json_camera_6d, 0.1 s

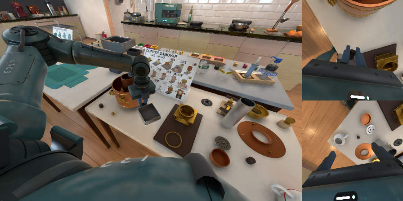R 418 87 191, 0 71 70, -47 -62 63, 110. L -42 16 516, -3 66 75, 90 -31 31, 17. Base. Head 22 45. Camera 529, 0 -71 -70
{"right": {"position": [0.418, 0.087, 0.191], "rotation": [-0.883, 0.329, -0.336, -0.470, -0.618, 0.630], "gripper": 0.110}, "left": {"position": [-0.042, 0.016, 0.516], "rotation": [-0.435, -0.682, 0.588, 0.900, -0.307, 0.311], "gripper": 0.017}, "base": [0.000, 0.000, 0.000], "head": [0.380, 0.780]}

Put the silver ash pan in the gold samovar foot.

{"right": {"position": [0.418, 0.087, 0.190], "rotation": [-0.883, 0.330, -0.334, -0.470, -0.619, 0.629], "gripper": 0.110}, "left": {"position": [-0.043, 0.016, 0.516], "rotation": [-0.435, -0.680, 0.590, 0.900, -0.307, 0.311], "gripper": 0.008}, "base": [0.023, -0.018, 0.065], "head": [0.381, 0.780]}
